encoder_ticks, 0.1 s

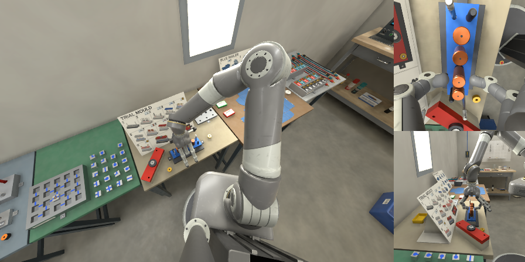R joints -4 44 52 126 -71 46 -133, 337 317 86, 0 0 -100, -78 -63 0, 36, tips 0 -31 158, 30 125 157, 0 29 160, -30 124 158. Torso joints 865. Base. Camera 7 169 859, 51 9 -85, 17 -99 0
2007,2547,2639,3485,1244,2571,535,36,0,-31,158,30,125,157,0,29,160,-30,124,158,865,0,0,2048

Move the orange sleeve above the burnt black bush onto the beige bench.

2003,2550,2634,3485,1240,2567,540,36,0,-31,158,30,125,156,0,29,160,-30,125,157,865,0,0,2048
